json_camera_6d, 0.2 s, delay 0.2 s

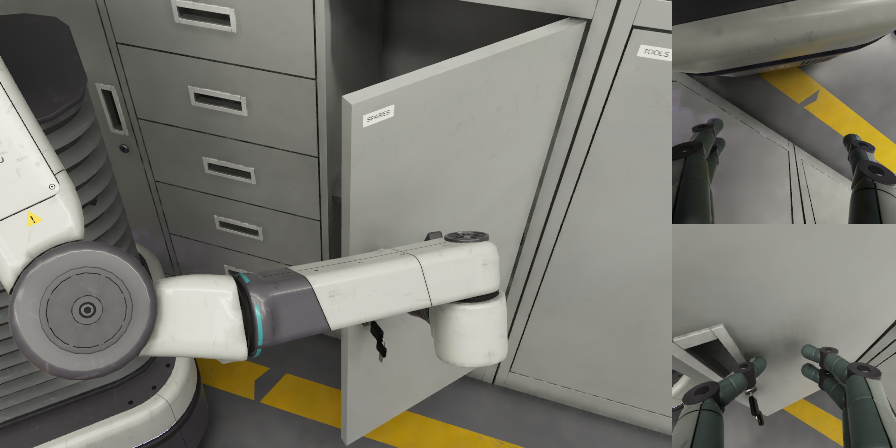R 109 73 880, -14 -16 98, 98 -13 12, 37, tips 0 -28 145, 12 27 147, -12 27 147. L -682 7 1374, 1 71 70, -97 17 -16, 126, tips 0 75 146, 12 -74 147, -12 -74 147. Camera 1223, 0 -71 -70
{"right": {"position": [0.109, 0.073, 0.880], "rotation": [-0.110, -0.978, -0.175, 0.983, -0.133, 0.124], "gripper": 0.037, "thumb": [0.000, -0.028, 0.145], "index": [0.012, 0.027, 0.147], "middle": [-0.012, 0.027, 0.147]}, "left": {"position": [-0.682, 0.007, 1.374], "rotation": [0.230, 0.680, -0.696, -0.973, 0.168, -0.158], "gripper": 0.126, "thumb": [0.000, 0.075, 0.146], "index": [0.012, -0.074, 0.147], "middle": [-0.012, -0.074, 0.147]}}

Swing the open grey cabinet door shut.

{"right": {"position": [0.066, 0.007, 0.948], "rotation": [0.009, -0.909, -0.417, 0.999, 0.027, -0.037], "gripper": 0.038, "thumb": [0.000, -0.028, 0.145], "index": [0.012, 0.027, 0.146], "middle": [-0.012, 0.027, 0.146]}, "left": {"position": [-0.682, 0.007, 1.374], "rotation": [0.230, 0.680, -0.696, -0.973, 0.168, -0.157], "gripper": 0.126, "thumb": [0.000, 0.075, 0.146], "index": [0.012, -0.074, 0.147], "middle": [-0.012, -0.074, 0.147]}}
